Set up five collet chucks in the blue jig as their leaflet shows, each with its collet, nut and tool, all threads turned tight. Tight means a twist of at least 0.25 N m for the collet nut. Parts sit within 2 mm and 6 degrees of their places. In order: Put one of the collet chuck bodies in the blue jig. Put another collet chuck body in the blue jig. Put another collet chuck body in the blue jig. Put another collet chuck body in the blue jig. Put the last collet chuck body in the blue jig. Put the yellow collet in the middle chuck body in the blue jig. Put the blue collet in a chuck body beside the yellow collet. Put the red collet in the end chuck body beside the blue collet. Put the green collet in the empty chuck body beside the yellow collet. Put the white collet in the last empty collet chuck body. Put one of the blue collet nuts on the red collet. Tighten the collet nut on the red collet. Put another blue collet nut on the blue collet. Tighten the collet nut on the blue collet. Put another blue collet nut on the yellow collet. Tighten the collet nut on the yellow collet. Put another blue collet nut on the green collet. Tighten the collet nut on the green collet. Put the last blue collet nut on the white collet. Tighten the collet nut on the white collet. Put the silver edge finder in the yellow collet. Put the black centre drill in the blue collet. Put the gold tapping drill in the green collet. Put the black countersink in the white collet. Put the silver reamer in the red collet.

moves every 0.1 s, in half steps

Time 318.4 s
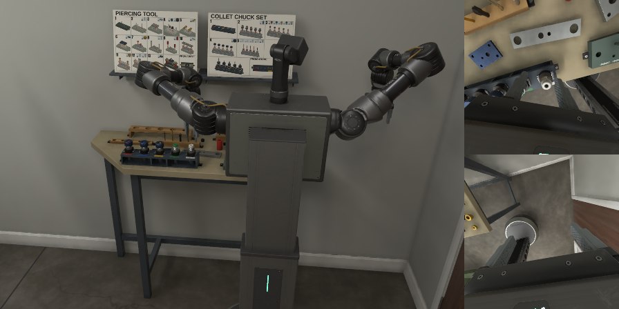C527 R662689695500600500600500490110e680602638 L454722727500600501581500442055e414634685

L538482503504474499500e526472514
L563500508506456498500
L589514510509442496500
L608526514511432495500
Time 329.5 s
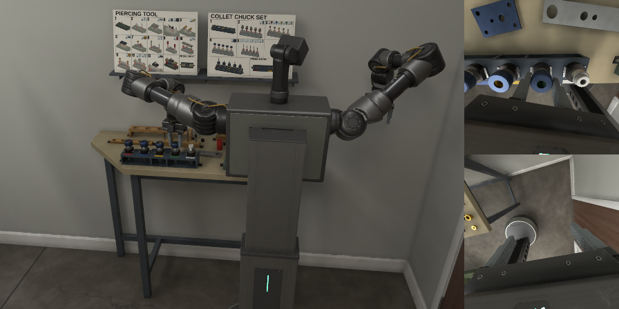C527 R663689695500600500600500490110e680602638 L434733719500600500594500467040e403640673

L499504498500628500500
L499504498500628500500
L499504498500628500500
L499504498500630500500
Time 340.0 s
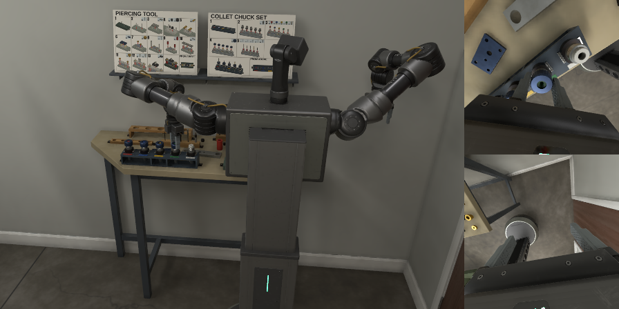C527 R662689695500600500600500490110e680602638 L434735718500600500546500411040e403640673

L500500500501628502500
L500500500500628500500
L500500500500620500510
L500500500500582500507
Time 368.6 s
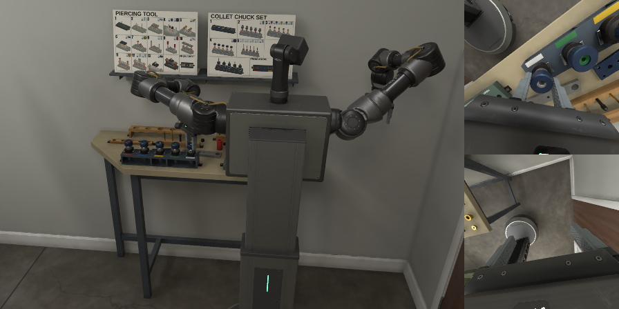C527 R663689695500600500600500490110e680602638 L453735717500600500445500583040e410643682

L500500500500620500490e503486501
L500500500500626500490
L500500500500626500500
L500500500500628500500
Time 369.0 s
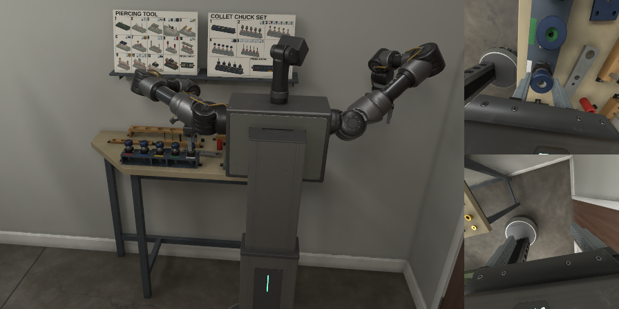C527 R663689695500600500600500490110e680602638 L453735716500600500526500597040e410642682

L500500500500628500500e504490502
L500500500500628500500
L500500500500626500500
L500500500500626500500
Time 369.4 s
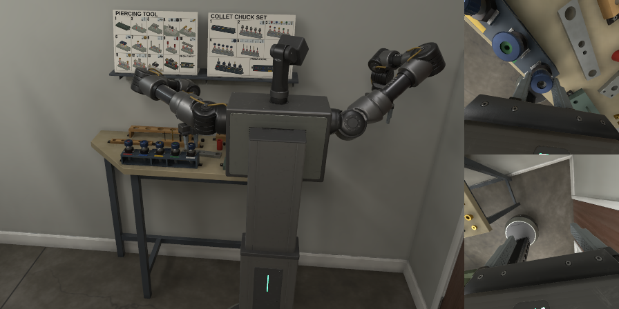C527 R663689695500600500600500490110e680602638 L453735716500600500590500544040e410640682

L500500500498628501500e504486502
L500500500498628501500
L500500500498626501500
L500500500500628500500
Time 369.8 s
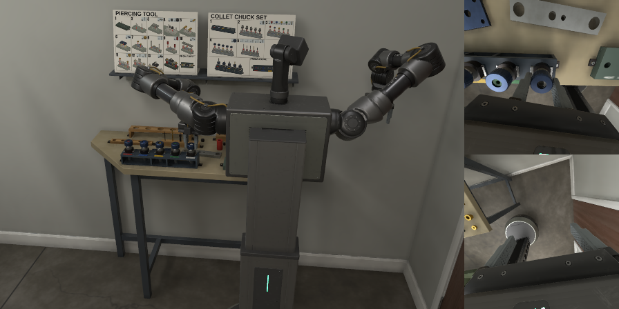C527 R663689695500600500600500490110e680602638 L453735716500600500592500461040e411638683

L500500500500628500500
L500500500500628500500
L500500500500628500500
L500500500500626500500
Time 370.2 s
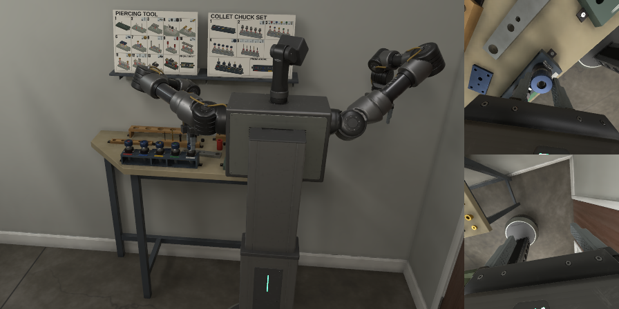C527 R662689695500600500600500490110e680602638 L453735716500600500531500405040e411638683

L500500500500626500500
L500500500500628500500
L500500500498628501500
L500500500498622501510
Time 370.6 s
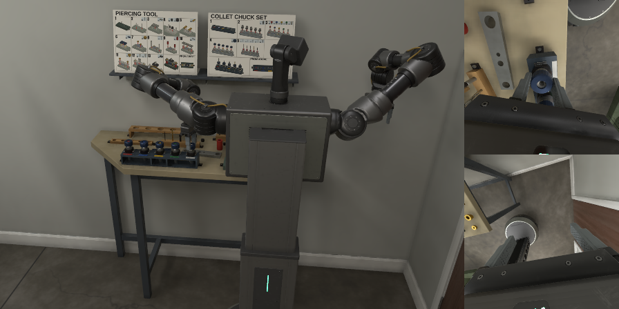C527 R662689695500600500600500490110e680602638 L453735717500600500448500414040e411637683

L500500500498580501507
L500500500500530500500
L500500500500462500500e500496500
L499500498500410500500
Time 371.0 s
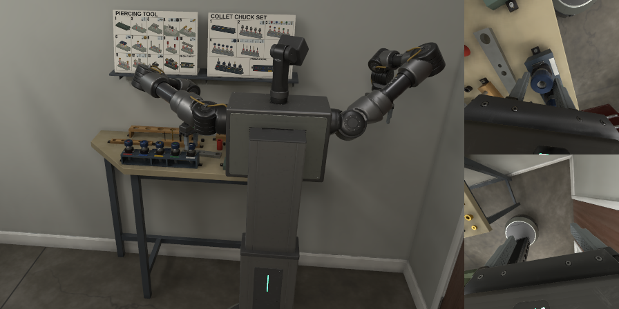C527 R663689695500600500600500490110e680602638 L454735717500600500442500418047e412637683

L499498498500380500500
L499500498500374500500
L500500500500374500500e496504498
L500500500500372500500
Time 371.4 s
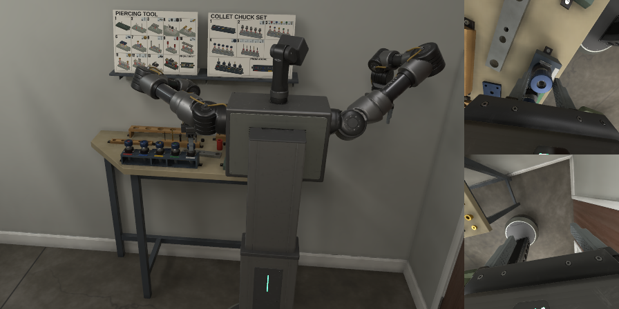C527 R662689695500600500600500490110e680602638 L453735716500600500522500403047e411639682

L501500502500374500500
L500500500500374500500
L499500498500374500500e496508498
L499500498501374502500
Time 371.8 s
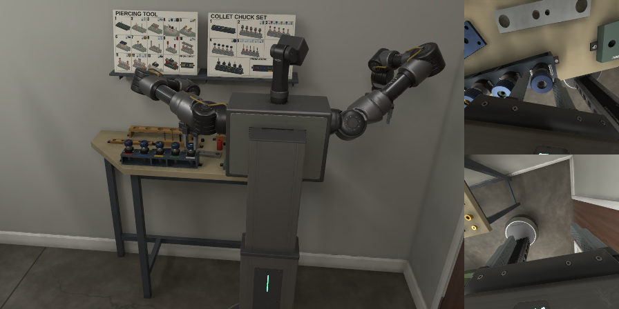C527 R663689695500600500600500490110e680602638 L453735717500600500588500452047e410640682

L502500499501374502500
L502500499500374500500
L500498500500372500500e500504500
L500500500500374500500
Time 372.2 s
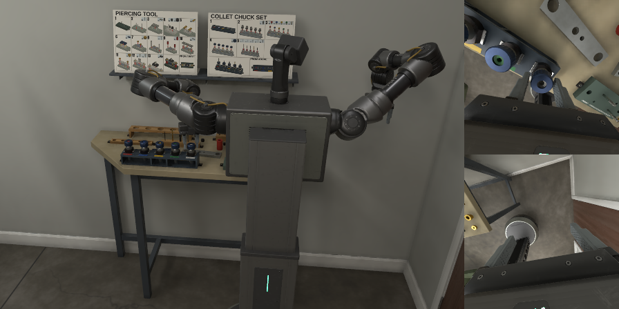C527 R663689695500600500600500490110e680602638 L453735716500600500594500535047e410642682

L500500500500374500500
L500500500500374500500
L500500500500372500500e500504500
L500500500500374500500
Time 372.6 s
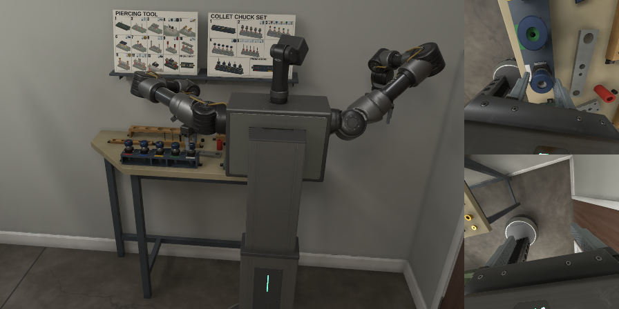C527 R662689695500600500600500490110e680602638 L453735716500600500535500594047e409644682

L500500500500374500500
L500500500501374502500e504488502
L500500500501374502500
L500498500500374500500
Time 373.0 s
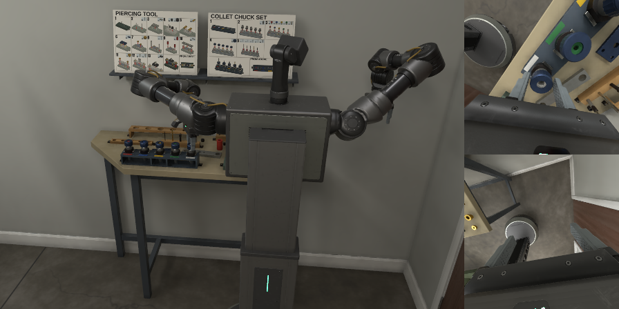C527 R663689695500600500600500490110e680602638 L454735717499600500453499588047e410642682

L500500500499372498500e496506498
L500500500500382500460
L499500498500420500460
L501500497500464500460
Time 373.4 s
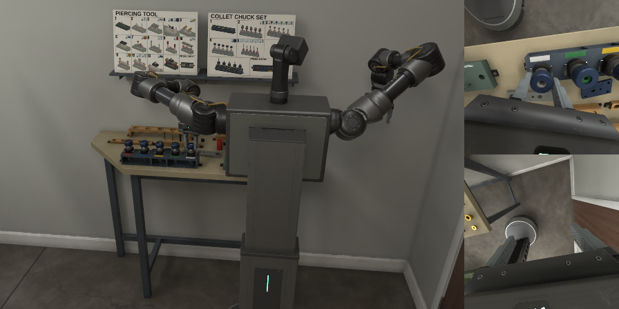C527 R662689695500600500600500490110e680602638 L453735717500600500409500540040e410644682

L500500500500490500490
L500500500500500500490
L500500500500500500490
hold
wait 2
